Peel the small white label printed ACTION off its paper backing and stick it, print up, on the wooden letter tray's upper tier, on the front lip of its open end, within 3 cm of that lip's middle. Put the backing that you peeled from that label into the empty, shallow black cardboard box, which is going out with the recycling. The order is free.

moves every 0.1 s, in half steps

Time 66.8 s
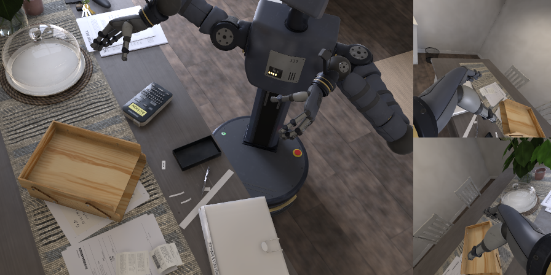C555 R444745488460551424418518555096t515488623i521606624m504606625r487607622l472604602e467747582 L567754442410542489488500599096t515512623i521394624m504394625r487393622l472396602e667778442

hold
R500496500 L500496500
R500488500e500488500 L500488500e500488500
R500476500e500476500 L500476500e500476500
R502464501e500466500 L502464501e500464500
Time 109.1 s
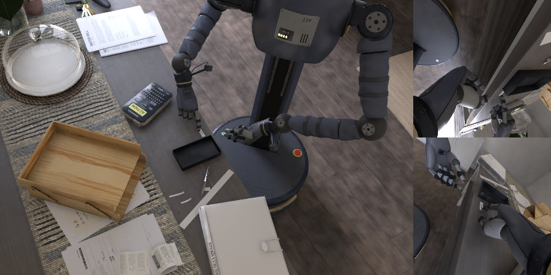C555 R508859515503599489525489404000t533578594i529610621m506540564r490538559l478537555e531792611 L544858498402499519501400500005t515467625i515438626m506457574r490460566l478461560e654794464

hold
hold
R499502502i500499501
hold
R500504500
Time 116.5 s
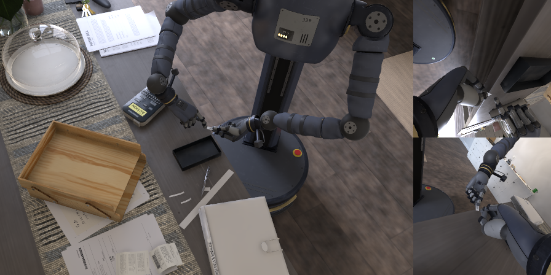C555 R506856505512599495590487458000t533578594i529605623m506540564r490538559l478537555e491793588 L532860503402501521500400500000t515459624i517449625m506456564r490459557l478459552e640796465

R521448433496476485500i500505498
R524454430495474482500 Lm500499499r499499499l500499499
R527458433495474481500e491526411
R530464437495474481500
R532476442498474480500
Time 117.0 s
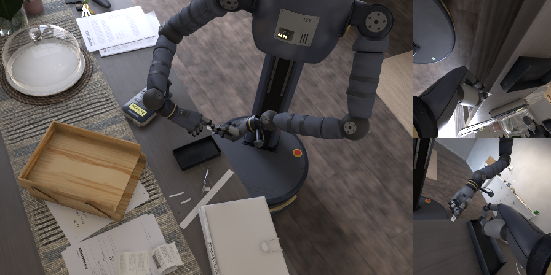C555 R514842486530595495594470483000t533578594i529610621m506540564r490538559l478537555e486799566 L532860503402500521500400500000t515459624i517449625m506454563r490458556l478458551e640796465

R532488446500476476500
R534494452500476476500
R535496454500476476500
R536496452501476477500
R534496452501476477500e511496411
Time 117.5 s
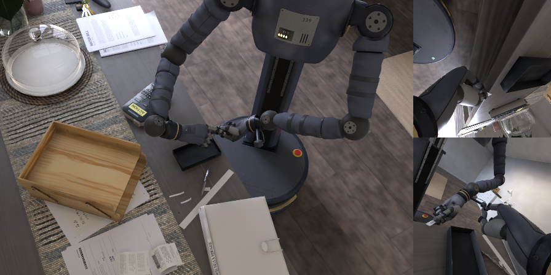C555 R524839473550586505586449504000t533578594i529610621m506540564r490538559l478537555e490803542 L532860503402500521500400500000t515459624i517449625m506454563r490458556l478458551e640796465

R534496452501476477500e503482409
R533496455501478478500e506478411
R527496464499482482500e511480426
R518498475499488487500e512486447
R509500489501494494500e508494473
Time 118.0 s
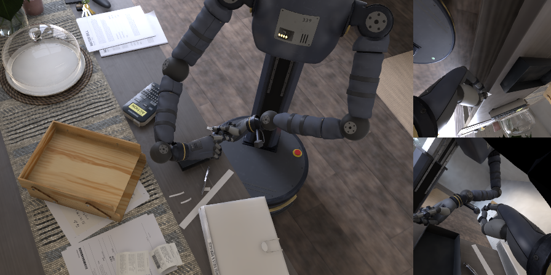C555 R532838463563576516573435518000t533578594i529610621m506540564r490538559l478537555e492798522 L532860503402500521500400500000t515459624i517449625m506454562r490458556l478458551e640796465

R503500497
hold
hold
R500500500 L500500500
Rt500493509i498500501m500500501
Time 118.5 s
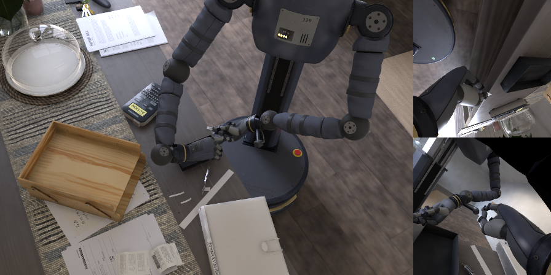C555 R532838463564575517573434519000t533578594i529610621m506540564r490538559l478537555e493798520 L532860503402500521500400500000t515459624i517449625m506454562r490458556l478458551e640796465

Rt497473524i493499502m500501503r500500501
Rt490436531i491497502m501501505r500500502l500501501
Rt487427520i491496502m501502508r500501505l501501503
Rt486441505i493497501m500502507
Rt491467496m500502505
